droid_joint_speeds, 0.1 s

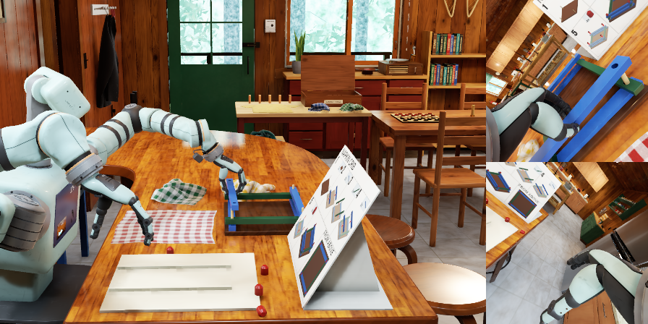R joints 76 136 -45 119 138 -82 49, 359 -440 1242, 1 0 -100, 98 -17 1, 81, tips 13 -10 103, 18 89 104, 3 90 105. L joints 91 95 -76 119 96 -76 76, 516 326 1089, 0 4 -100, -100 -5 0, 15, tips 13 -26 104, 17 -54 105, 4 -53 105. Torso joints 261. Base. Camera 596 -1439 1626, -3 97 -24, 100 3 0

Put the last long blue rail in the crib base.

[0.00, 0.01, -0.01, 0.00, 0.00, 0.00, -0.01, 0.00, 0.000, 0.000, 0.000, 0.000, 0.000, 0.000, 0.000, 0.000, 0.000, 0.00, 0.01, 0.01, 0.00, 0.02, 0.02, -0.06, 1.00, 0.000, 0.000, 0.000, 0.000, 0.000, 0.000, 0.000, 0.000, 0.000, 0.000, 0.000, 0.000, 0.00]
